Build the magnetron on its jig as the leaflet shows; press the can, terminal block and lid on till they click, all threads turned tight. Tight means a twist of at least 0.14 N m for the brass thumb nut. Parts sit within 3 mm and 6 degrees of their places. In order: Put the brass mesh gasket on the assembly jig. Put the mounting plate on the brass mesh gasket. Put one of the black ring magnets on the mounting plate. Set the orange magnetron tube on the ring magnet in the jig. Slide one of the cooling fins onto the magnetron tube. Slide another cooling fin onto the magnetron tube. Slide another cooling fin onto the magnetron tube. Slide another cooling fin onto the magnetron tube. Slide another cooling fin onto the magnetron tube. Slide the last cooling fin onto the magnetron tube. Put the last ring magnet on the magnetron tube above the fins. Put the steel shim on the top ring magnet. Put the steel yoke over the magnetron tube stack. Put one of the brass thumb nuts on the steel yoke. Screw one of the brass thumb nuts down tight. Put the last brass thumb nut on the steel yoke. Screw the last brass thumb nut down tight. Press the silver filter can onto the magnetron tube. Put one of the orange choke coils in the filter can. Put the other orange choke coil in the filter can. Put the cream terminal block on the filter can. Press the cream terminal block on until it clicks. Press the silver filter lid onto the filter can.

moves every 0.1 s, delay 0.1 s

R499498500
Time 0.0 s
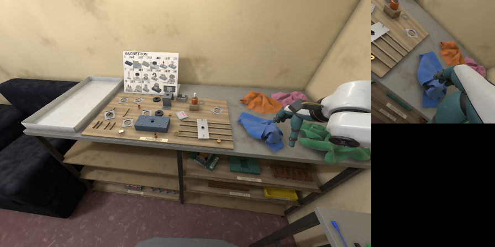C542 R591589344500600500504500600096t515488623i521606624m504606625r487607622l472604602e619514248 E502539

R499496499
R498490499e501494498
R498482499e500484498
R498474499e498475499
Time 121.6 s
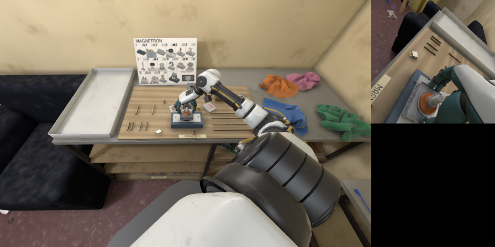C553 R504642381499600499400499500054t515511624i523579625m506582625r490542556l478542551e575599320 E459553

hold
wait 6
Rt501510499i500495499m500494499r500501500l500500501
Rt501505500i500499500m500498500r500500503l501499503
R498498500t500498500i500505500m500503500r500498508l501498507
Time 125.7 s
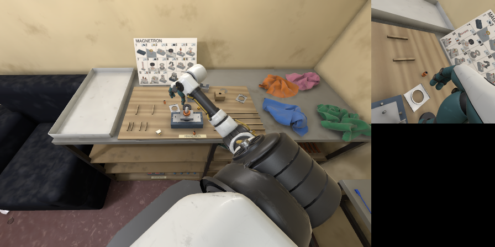C553 R492637400499600500435499576064t515507624i523587625m506587625r490540566l478540559e547615317 E459553

R489518513501520499500
R490518513501520499500
R491518513501518500500
R493522509501515500500
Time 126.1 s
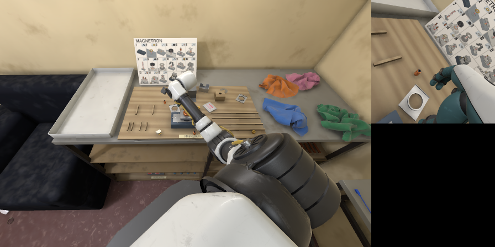C553 R488644405499600500459499591064t515507624i523587625m506587625r490540566l478540559e534618315 E459553

R495525506501510500500
R497523502501505499500
R499517500
R500509499
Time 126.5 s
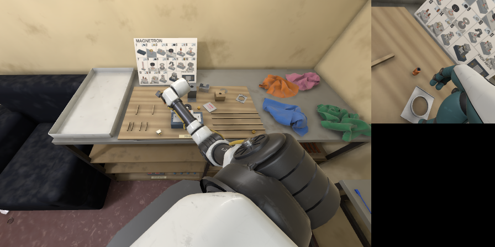C553 R486654408500600501470499595064t515507624i523587625m506587625r490540566l478540559e529619313 E459553

hold
hold
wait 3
R500497498
hold
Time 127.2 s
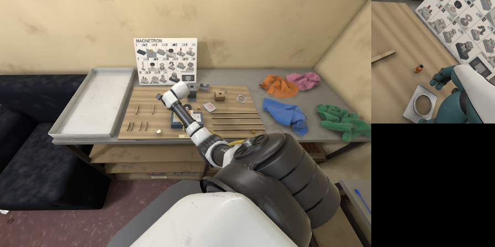C553 R486656408500600501470499595064t515507624i523587625m506587625r490540566l478540559e529619313 E459553

hold
hold
R500505499500501501500
R501511499
R501513498
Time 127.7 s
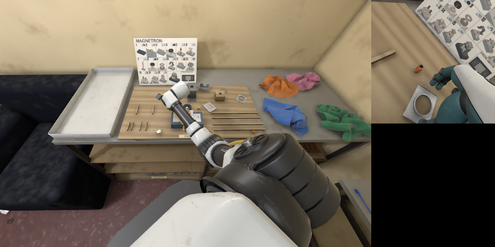C553 R486657408499600501471499596064t515507624i523587625m506587625r490540566l478540559e529620312 E459553

R500510499
hold
hold
R500499498
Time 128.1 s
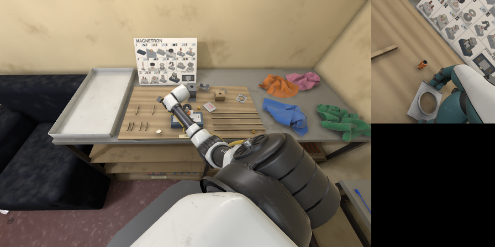C553 R486661408499600501471499596066t515506624i523587625m506587625r490540566l478540559e529620312 E459553

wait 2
R500499499t501503500i500498500m500499500
Rt501508500i500496500m500496500r500500499l501500499
R500498499r500500497l501500498
R500496499t500508500i500496500m500496500
R500492499t500508500i500495500m500496500r500500497l500500498
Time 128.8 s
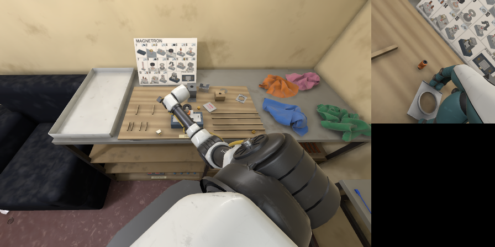C553 R486661408499600501471499596059t515510624i523584625m506584625r490540564l479540558e529620312 E459553

R500486499t500507500i500495500m500495500r500500497l500500498
R499476498500499500500t500508499i500495500m500494499l500500498
R497464494500496500500t501509499i500496500m500493499r500501497l500501498
R495460488500491500500t501510499i500497500m500492499l500501498
